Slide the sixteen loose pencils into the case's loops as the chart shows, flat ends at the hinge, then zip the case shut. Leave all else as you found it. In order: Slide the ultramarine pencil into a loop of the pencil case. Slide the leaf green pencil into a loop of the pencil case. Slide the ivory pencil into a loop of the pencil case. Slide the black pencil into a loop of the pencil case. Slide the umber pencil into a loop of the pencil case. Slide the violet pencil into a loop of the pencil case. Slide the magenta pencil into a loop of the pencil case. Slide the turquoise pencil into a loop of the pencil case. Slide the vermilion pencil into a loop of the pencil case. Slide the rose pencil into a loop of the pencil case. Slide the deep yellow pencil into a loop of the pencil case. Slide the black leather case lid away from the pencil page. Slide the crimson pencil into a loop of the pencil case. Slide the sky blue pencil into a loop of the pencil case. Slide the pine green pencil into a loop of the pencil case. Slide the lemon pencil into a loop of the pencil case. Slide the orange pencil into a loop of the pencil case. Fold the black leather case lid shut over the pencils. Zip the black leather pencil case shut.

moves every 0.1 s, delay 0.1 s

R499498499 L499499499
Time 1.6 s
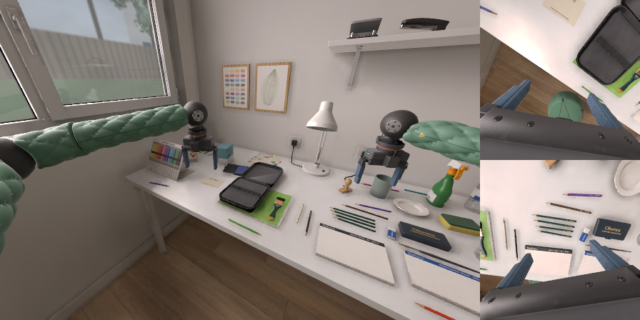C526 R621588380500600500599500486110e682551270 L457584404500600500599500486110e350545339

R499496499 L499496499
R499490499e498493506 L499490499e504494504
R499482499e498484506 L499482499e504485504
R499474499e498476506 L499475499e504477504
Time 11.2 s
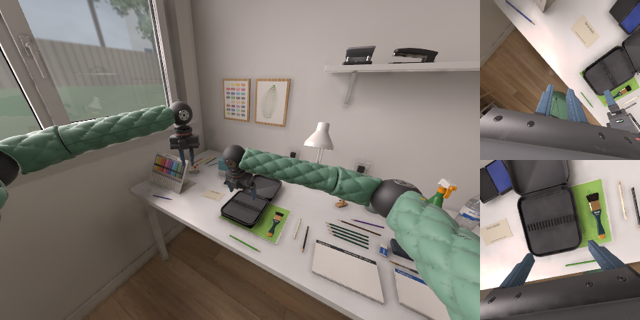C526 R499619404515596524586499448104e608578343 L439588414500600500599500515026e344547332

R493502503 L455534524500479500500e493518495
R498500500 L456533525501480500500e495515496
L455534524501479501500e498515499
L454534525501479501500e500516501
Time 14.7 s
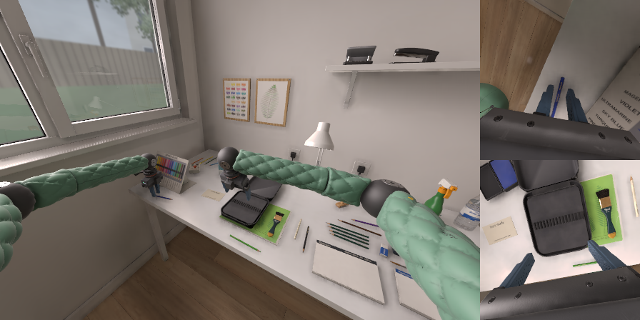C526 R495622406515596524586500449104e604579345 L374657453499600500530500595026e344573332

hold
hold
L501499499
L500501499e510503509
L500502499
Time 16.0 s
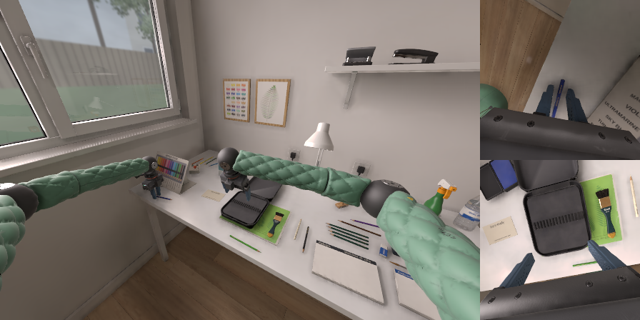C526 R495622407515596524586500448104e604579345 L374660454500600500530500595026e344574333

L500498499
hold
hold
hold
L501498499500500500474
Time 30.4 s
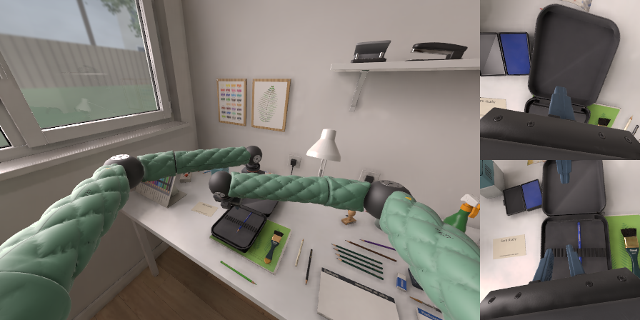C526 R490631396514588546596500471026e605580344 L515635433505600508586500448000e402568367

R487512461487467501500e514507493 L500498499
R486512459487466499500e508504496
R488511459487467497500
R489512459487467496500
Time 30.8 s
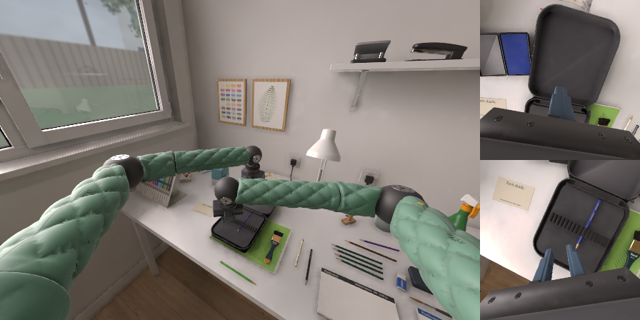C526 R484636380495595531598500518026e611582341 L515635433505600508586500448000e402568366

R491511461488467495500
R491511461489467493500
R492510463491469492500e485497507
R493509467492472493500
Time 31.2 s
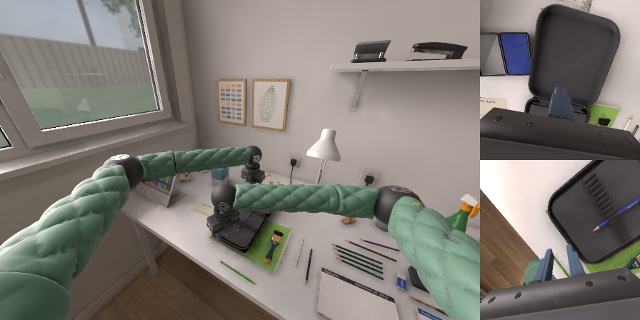C526 R480641363492599510578500563026e608582342 L515635433505600508586500448000e402568366

R496509477494480494500
R498508485497487496500
R500505492499494498500
hold
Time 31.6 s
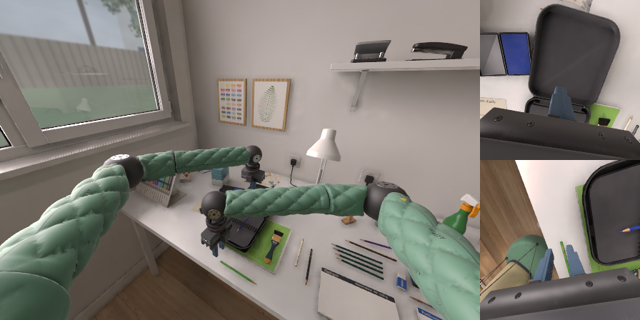C526 R478646353500600500554500584026e603581345 L515635433505600508586500448000e402568367

R501500499
hold
hold
R500498499
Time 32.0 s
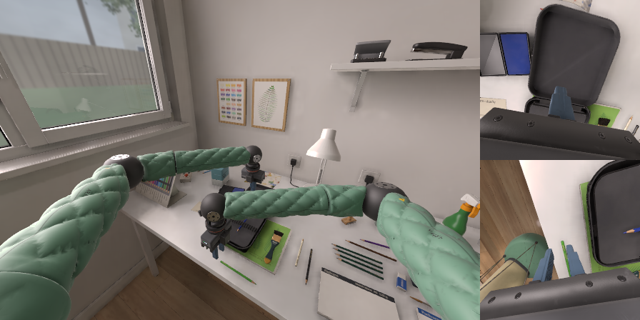C526 R478647352500600500553500585026e602581345 L515635433505600508586500448000e402568367

R501499499
R504503498
R508510496
R513517494
R515523494500501500500
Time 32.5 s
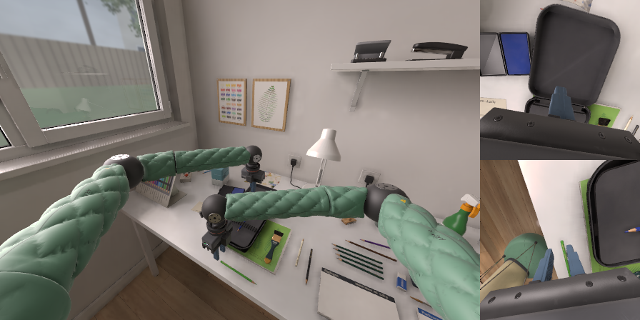C526 R479649352500600500553500585026e604583344 L515635433505600508586500448000e402568367

R511522495
R506519497
R502511498
R501505499
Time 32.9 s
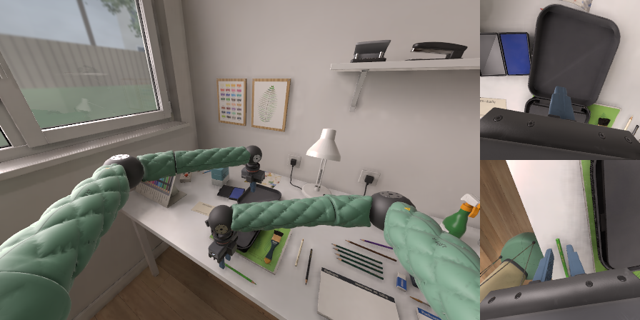C526 R483658350500600500554500584026e607588342 L515635433505600508586500448000e402568367

R500501499
hold
R501499499500500501474
R501499499
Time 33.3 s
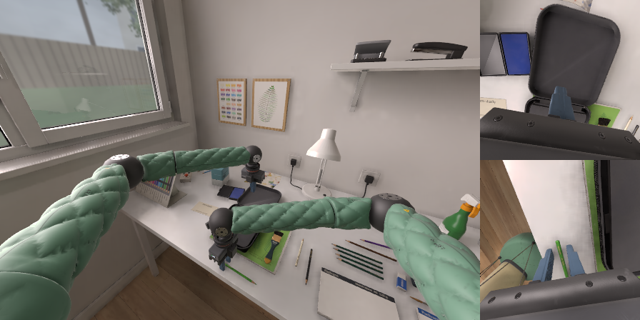C526 R483660350500600500554500584026e607589341 L515635433505600508586500448000e402568367

hold
hold
hold
hold
hold
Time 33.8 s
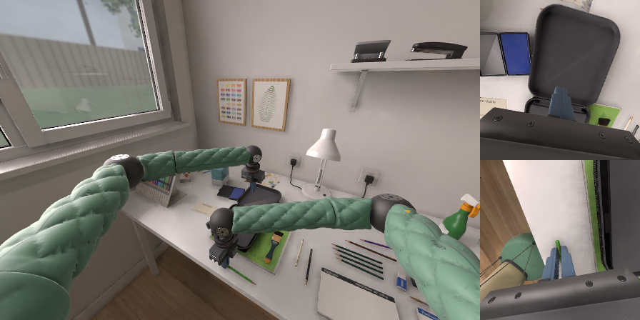C526 R483660350500600500554501584007e608589341 L515635433505600508586500448000e402568367

hold
R501490499 L501489498500500500540
R502479500500501500500e502490501 L499480497500500500540
R508468503501504500500e508482500 L491473494501500500540
R515463506501508500500 L484473490501500500540
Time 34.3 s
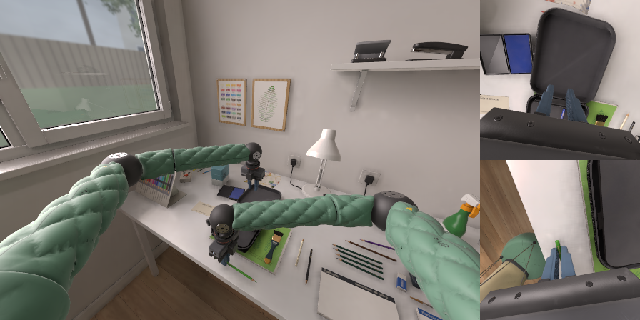C526 R484655350499600500555500584007e608587341 L514630432505599508586500448036e401567366

R524468511500512501500 L481480488501500499540
R528480513500514501500 L483491488501500499540
R525490512501513501500 L482497488501500499500
R519495509501511500500 L479498485502500499500
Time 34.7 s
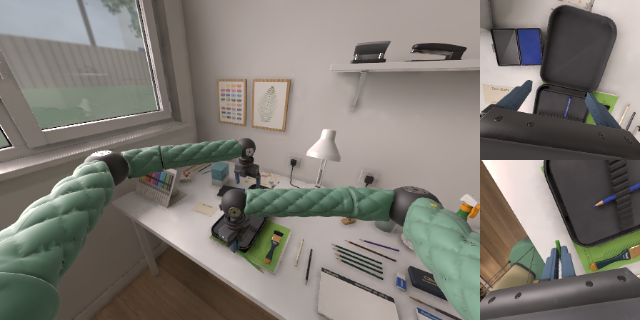C526 R494644356498600501569501573007e618581339 L507624428507599510586500448104e392564364

R522496512501513500500 L471499474503500499500e467503486
R530496517501517501500 L464498462503500499500e459501481
R540495526502524501500 L466498451504500498500e455501477
R546494534503530501500e531501480 L473498445504500497500e457504477
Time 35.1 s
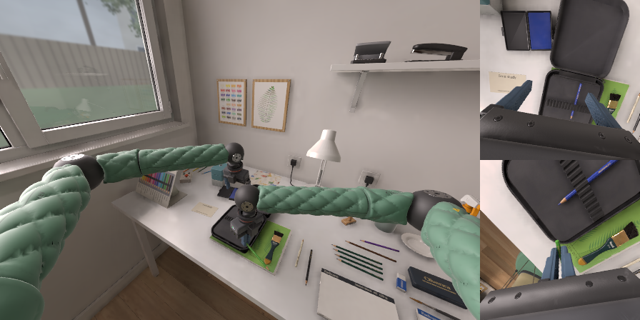C526 R505643362498600503583500555007e627580333 L494624415509599515586500448104e376564357

R545493543503533501500e526498483 L482498440504500498500e464505479
R541492550503534501500e516497489 L490498438504500498500e473505482
R531494554503534500500e503500498 L497500441503500498500e482505487
R523494559504534500500e491500506 L501500446502500498500e489505493
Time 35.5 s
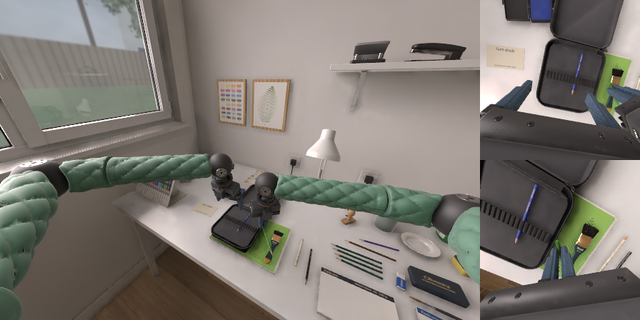C526 R523640382499600507600500509007e638579327 L486623391512597522586501449104e359563347

R513494561504532499500e481500514 L503499459501500499500e497504496
R508494561504530499500e474501518 L504498472501500499500e501503499
R505501553503526499500e473504517 L503498486
R505509543502521499500 L502499495
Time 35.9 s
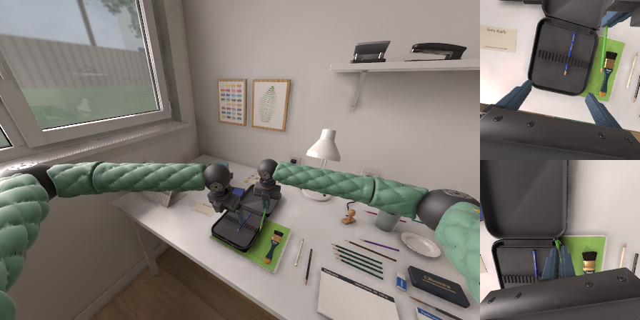C526 R529639408504599511593500464007e633578331 L487623376514596524586500449104e355564344

R503515526502513499500
R501515511502506500500
R499510502
R499504499
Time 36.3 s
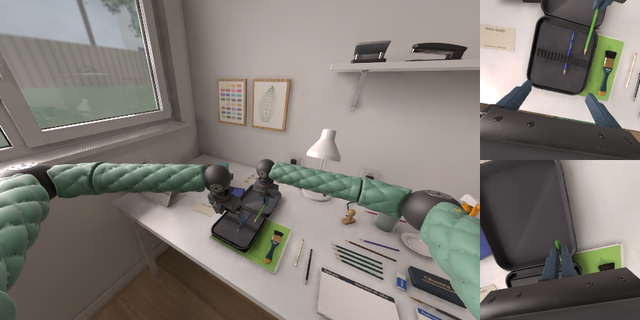C526 R530645417507599511585500448007e626581334 L487624375514596524586500449104e355564344

hold
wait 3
R501498499
hold
R501498500 L501504499502500499500
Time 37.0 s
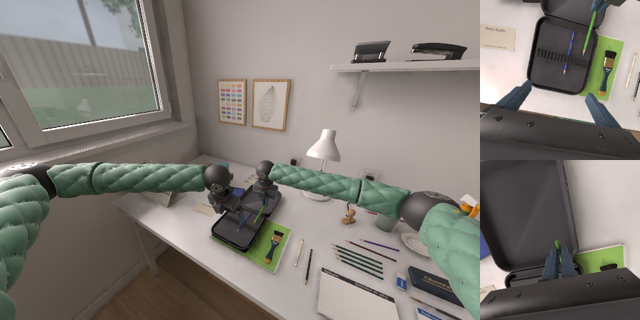C526 R530646418507599512586500448007e626582334 L487624375514596524586500449104e355564344

R501498502 L500513499504500498500
R500499504 L499525499507500496500
R500499505 L499536500511500494500
L499541499512500493500
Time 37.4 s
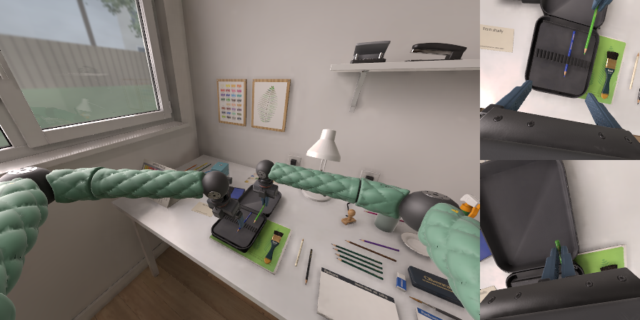C526 R529646419507599512586500448007e625582334 L487630375518594529586500449104e353568342

R501498501 L499538497512500493500e489530487
L499531496510500494500e492523489
L500523496507500496500
L500514497505500497500
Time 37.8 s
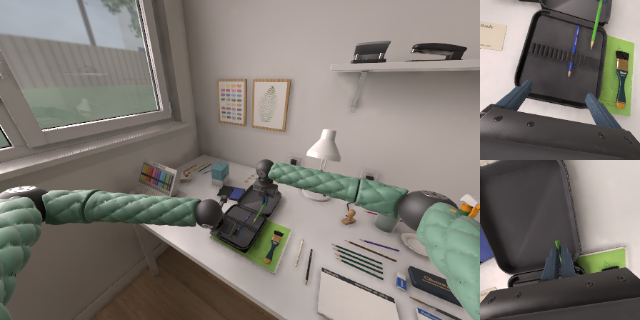C526 R530646420507599512586500448007e625582335 L486646375526586544586500449104e349580337

hold
hold
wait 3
L501499500
hold
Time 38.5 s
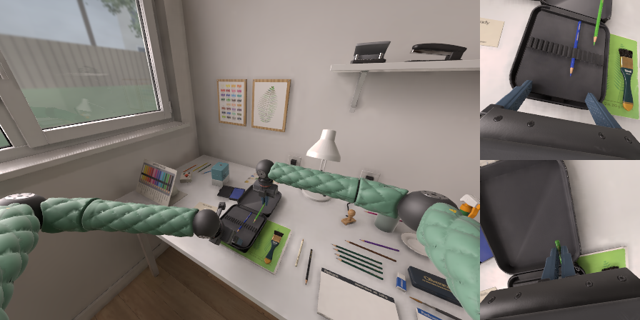C526 R530646420507599512586500448007e625582335 L486650375529583548586500449104e347583335

hold
hold
L500502499
L500504499
L500507499
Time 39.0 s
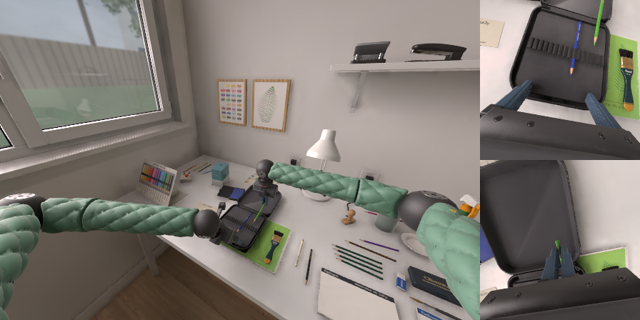C526 R530646420507599512586500448007e625582335 L486650375529583548586500449104e347584335

L501508499
L501509499
hold
hold
hold
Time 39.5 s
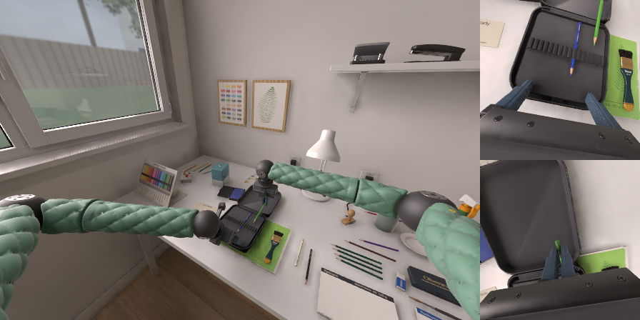C526 R530646421507599512586500448007e625582335 L486650375529582549586500449104e347584335

R500499499
R499502496
R497505492499499500500
R495505488498499500500
R493503485498500501500
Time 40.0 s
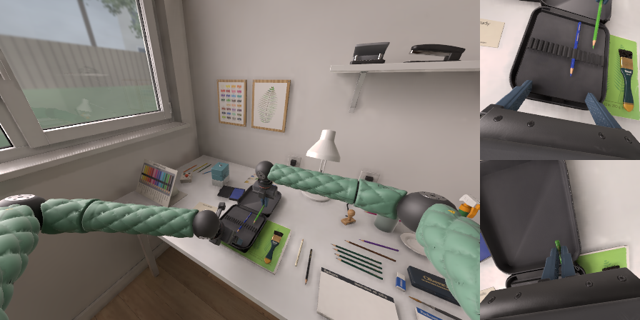C526 R529647419507599511586500449007e625583335 L486650375529582549586500449104e347584335

R493501486498500501500
R494501487498500501500
R494500488
R494499489
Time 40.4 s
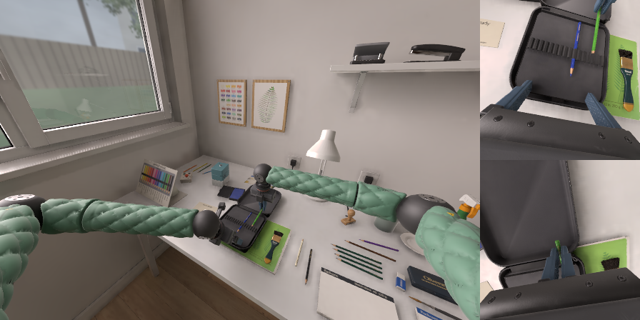C526 R526649414506599509586499449007e625585335 L486650375529582549586500449104e347584335

R494498489
R493499488
R493499488
R494499488
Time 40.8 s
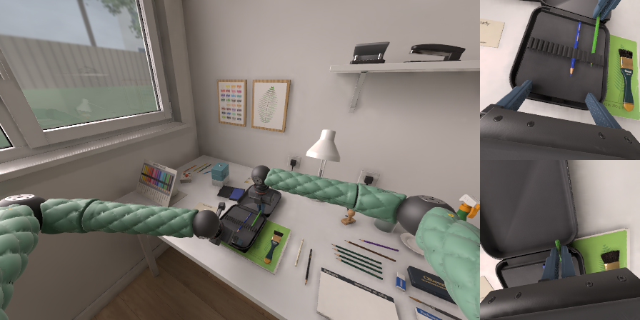C526 R523649410506599509586499449007e625585335 L486650375529582549586500449104e347584335

R494499488 L501509500
R494499488
R493499488499500501500
R493499488
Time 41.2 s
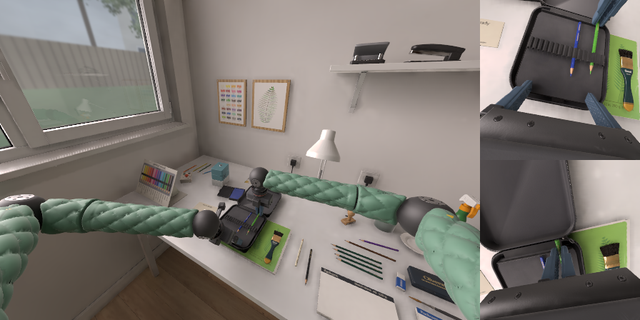C526 R521649406506599508586499449007e625586334 L486650375529583548586500449104e347584335

R493499488
R493499488 L501509500499500501500
R493499488
R494499488
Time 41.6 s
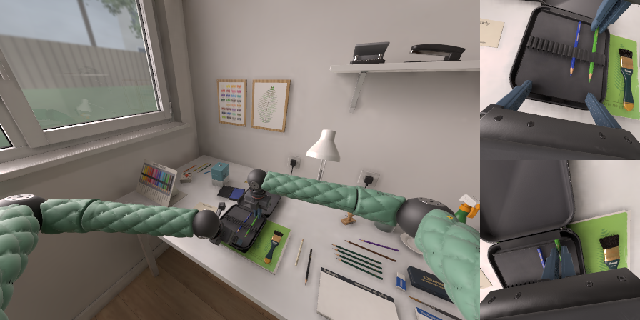C526 R518649402505600508586500449007e625587334 L486650375529583548586500449104e347584335

R496499492499500501500
hold
hold
hold
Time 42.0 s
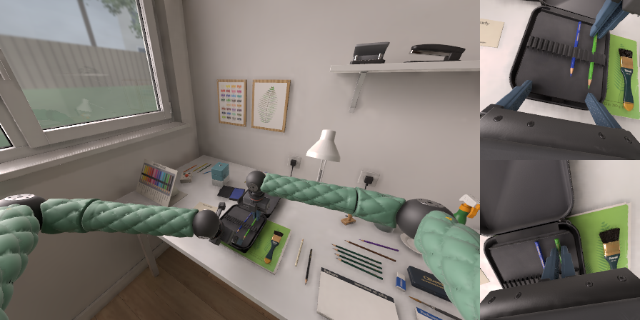C526 R517650399505600507586500449007e625588334 L486650375529583548586500448104e347584335

R501499499500500500500
hold
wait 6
R501499499500500500510
R501499499500500500509
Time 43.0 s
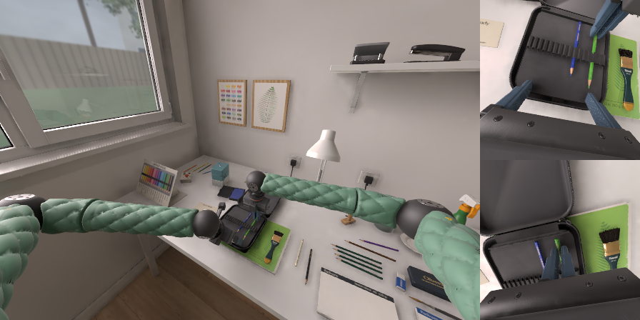C526 R517650399505600507586500449007e625588334 L486650375529583548586500448104e347584335

hold
hold
R500496500
R500489499
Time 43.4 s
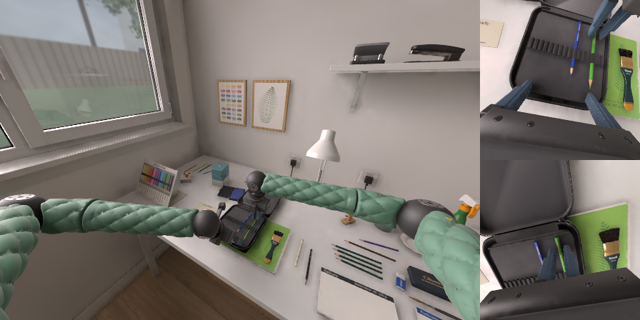C526 R517650399505600507586499449016e625588334 L486650375529583548586500448104e347584335

R501481497500500500510
R507475493
R515476487500500501500
R526485478499500501500
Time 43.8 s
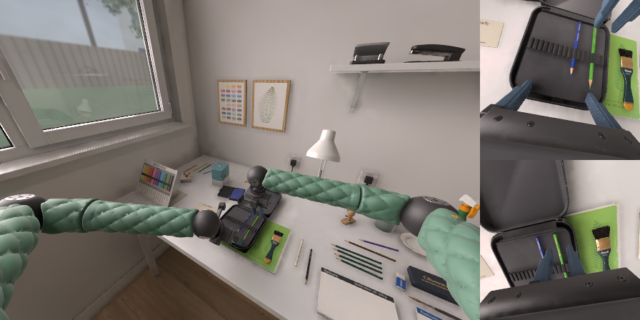C526 R519642397505600507586500449026e626586334 L486650375529583548586500448104e347584335

R536496470498500501500e534499477
R542503464497500501500e541501470
R544505462497500502500e543503465
R546507461e544503461
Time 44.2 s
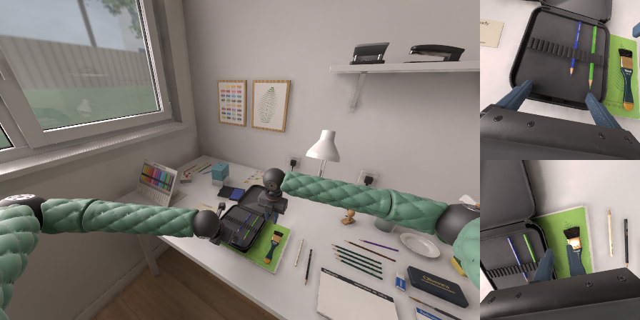C526 R534641384503600504586500449026e641584324 L486650376529583548586500448104e347584336

R544506462498500501500
R541507464497500501500
R536507469497500501500
R525507479498500501500
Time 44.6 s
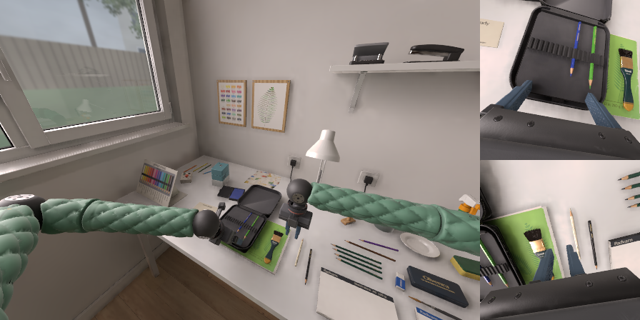C526 R552644369501600501586500449026e658585307 L486650376529583548586500448104e347584336

R515507487 L500509500
R506504494
R502501498
hold
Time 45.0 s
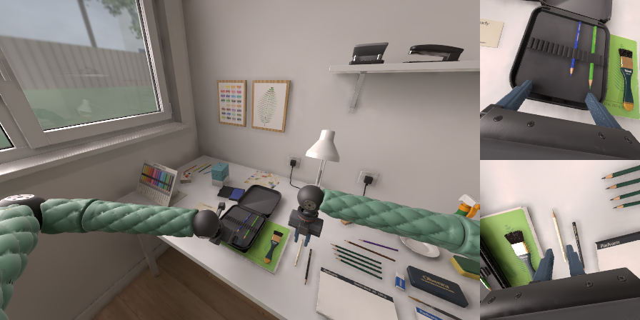C526 R557647364500600500586500449026e665586299 L486650376529583548586500448104e347584336

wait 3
R499499500
R498499500
hold
hold
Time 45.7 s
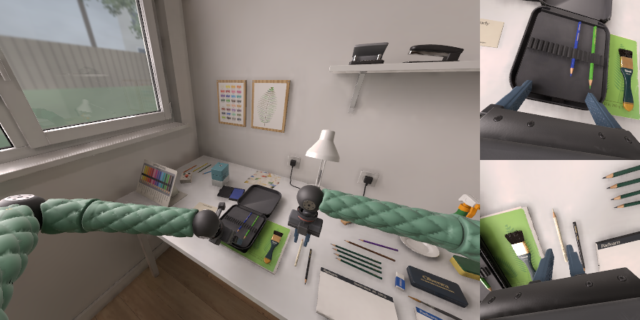C526 R557647365500600500586500449026e664586299 L486650376529583548586500449104e347584336

R500500499
R498504494500499500500
R494510489
R490517482e497509501
R488523478e498511500
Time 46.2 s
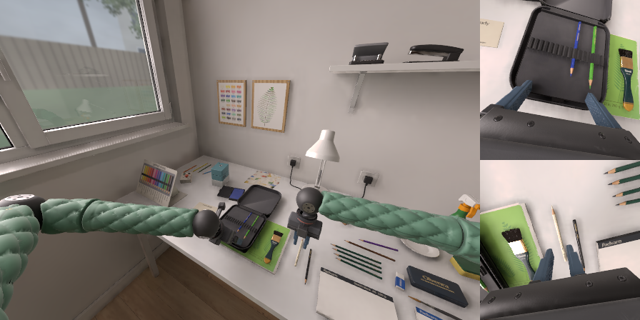C526 R556649363500600500586500450026e664587299 L486650376529583548586500449104e347584336

R492524482500499500500
R496520490
R498514495
R499508498
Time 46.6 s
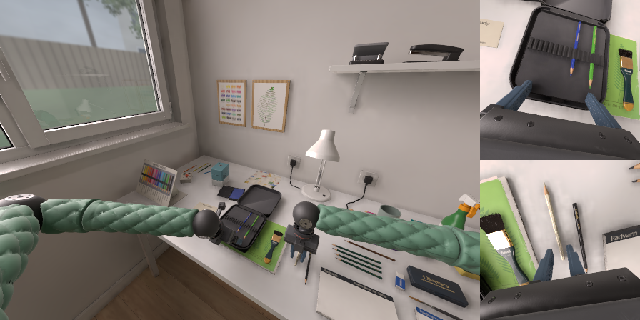C526 R552658356500600500587500450026e664591299 L486650376529583548586500449104e347584336

hold
hold
R500499500500500500474
hold
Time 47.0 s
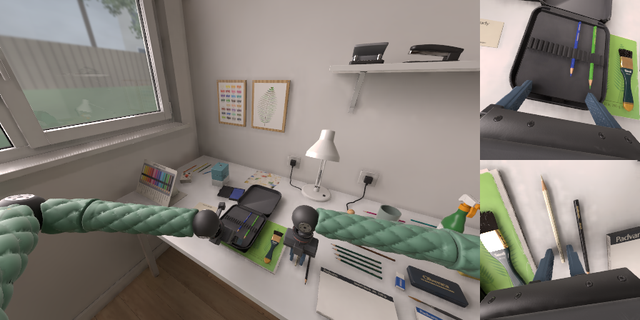C526 R552661355500600500587500450026e663593298 L486650376529583548586500449104e347584336

hold
hold
hold
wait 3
R500490499
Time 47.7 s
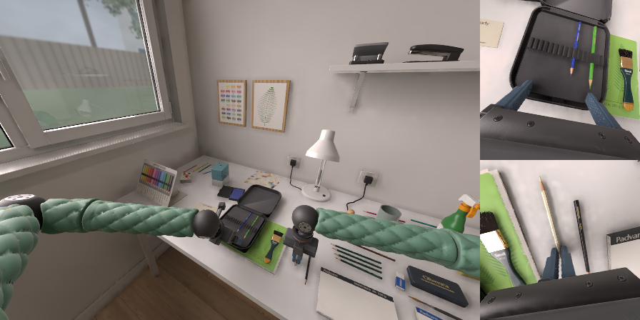C526 R552661356500600500587500450007e663593298 L486650376529583548586500449104e347584336

R500481500500499500500
R497470504500495500500
R494464508499490500500
R489469514499483500500e489484519
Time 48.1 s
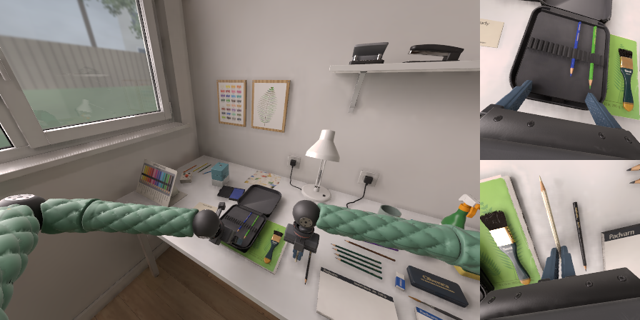C526 R552654356500600500588500453007e663590299 L486650376529583548586500449104e347584336

R485479521499476501500e484488523
R481488527499470500500e478492528
R480494530499467500500e475496529
R478496531499464500500e471496531
